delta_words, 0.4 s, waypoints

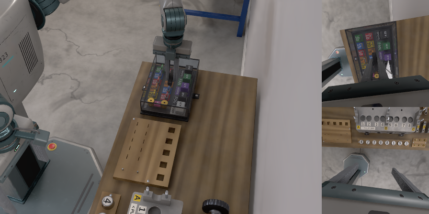R -301 769 415, 0 100 0, -32 0 -95, 128. L 42 1011 983, 0 100 0, 98 1 -21, 15. Camera 1085, 0 77 64, 100 0 0

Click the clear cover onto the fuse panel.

R right 0 tipaway 0 L left 1 down 10 near 1 close 15
